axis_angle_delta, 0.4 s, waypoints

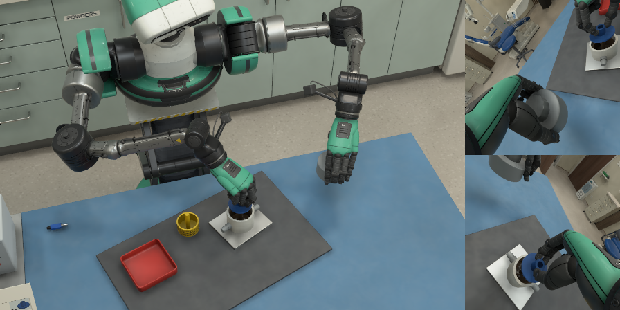R 537 89 983, 0 1 -100, 69 72 1, 14, tips 15 31 124, 24 60 125, 6 59 125, -10 40 61, -21 40 55. L 519 337 1014, 0 -1 -100, -89 46 -1, 79, tips 15 1 125, 21 -97 127, 4 -89 126, -12 -92 122, -27 -93 108. Base. Camera 1546 -167 2294, -65 15 -74, 24 97 -1

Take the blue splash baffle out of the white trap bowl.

right position: 5.5 -4.6 0.6; rotation: -0.48 0.70 -0.53 0.2; gripper: 0.0; thumb: 0.1 1.1 -0.3; index: -0.1 -0.6 -0.2; middle: 0.0 -0.4 -0.2; ring: 0.0 0.0 -0.3; little: 0.0 0.1 -0.2
left position: 0.0 0.0 0.0; gripper: 6.4; thumb: 0.0 -1.9 0.2; index: -0.1 0.7 0.1; middle: 0.1 0.7 -0.1; ring: 0.0 0.0 0.0; little: 0.0 -0.1 0.0
